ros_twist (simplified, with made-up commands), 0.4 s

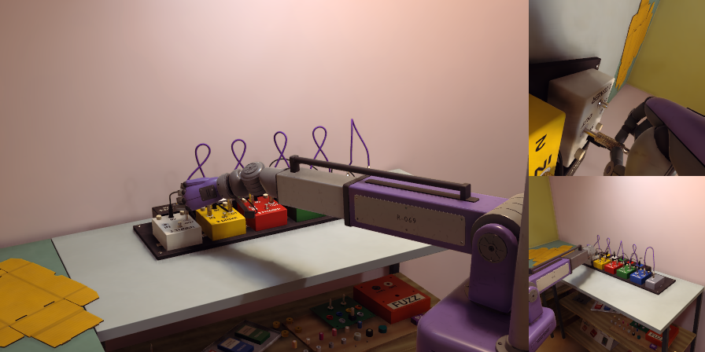R 912 31 108, 91 -22 -36, 22 97 -5, 0, tips 17 37 104, 19 57 104, 7 32 70, -8 29 64, -17 31 57. Base. Camera -370 1192 797, 61 -71 -34, -76 -65 -2

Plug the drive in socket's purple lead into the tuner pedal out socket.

twist: {linear: {x: 0.000, y: -0.001, z: -0.027}, angular: {x: 0.00, y: 0.00, z: 0.00}}
gripper: {position: 0.001}
thumb: {thumb_x: 0.000, thumb_y: 0.000, thumb_z: 0.000}
index: {index_x: 0.000, index_y: 0.000, index_z: 0.000}
middle: {middle_x: 0.000, middle_y: 0.000, middle_z: 0.000}
ring: {ring_x: 0.000, ring_y: 0.000, ring_z: 0.000}
little: {little_x: 0.000, little_y: 0.000, little_z: 0.000}
cmd_vel: {linear: {x: 0.000, y: 0.000}, angular: {z: 0.000}}
